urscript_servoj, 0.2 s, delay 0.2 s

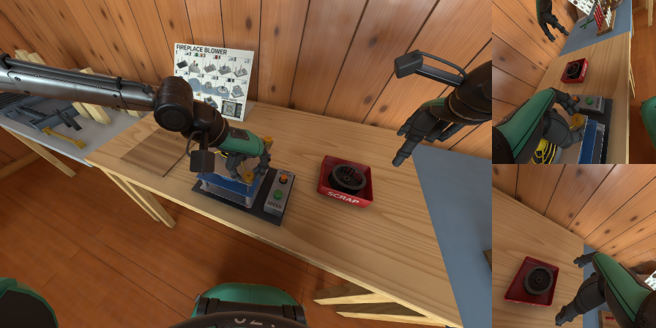R joints 116 82 -94 132 -116 94 -99, 438 -323 228, 0 0 -100, 82 -57 0, 96, tips 15 -12 123, 23 106 124, 6 106 126, -10 40 66, -22 39 60. L joints 132 46 -123 129 98 -34 10, 384 21 166, 1 0 -100, -38 93 -1, 33, tips 15 -23 124, 24 -70 125, 7 -71 125, -10 -40 66, -22 -40 59. Torso joints 233. Base. Head 4 41. Camera 143 6 481, 65 5 -75, 7 -100 -1
servoj([2.0227, 1.4339, -1.6449, 2.3036, -2.0231, 1.6417, -1.7260]) # right
rq_move(0) # right
set_thumb([0.015, -0.012, 0.123]) # right
set_index([0.023, 0.106, 0.124]) # right
set_middle([0.006, 0.106, 0.126]) # right
set_ring([-0.010, 0.040, 0.066]) # right
set_little([-0.022, 0.039, 0.060]) # right
servoj([2.3075, 0.8095, -2.1457, 2.2515, 1.7024, -0.5894, 0.1709]) # left
rq_move(168) # left
set_thumb([0.015, -0.023, 0.124]) # left
set_index([0.024, -0.070, 0.125]) # left
set_middle([0.007, -0.071, 0.125]) # left
set_ring([-0.010, -0.040, 0.066]) # left
set_little([-0.022, -0.040, 0.059]) # left
set_torso([0.233])
set_base([0.000, 0.000, 0.0000])
set_head([0.0698, 0.7167])

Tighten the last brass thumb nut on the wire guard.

servoj([2.0228, 1.4355, -1.6451, 2.3033, -2.0230, 1.6407, -1.7275]) # right
set_middle([0.006, 0.107, 0.125]) # right
set_little([-0.021, 0.039, 0.060]) # right
servoj([2.3529, 0.7074, -2.1186, 2.3885, 1.1594, -0.8639, 1.2850]) # left
set_little([-0.021, -0.039, 0.060]) # left
set_base([0.000, 0.000, -0.0002])
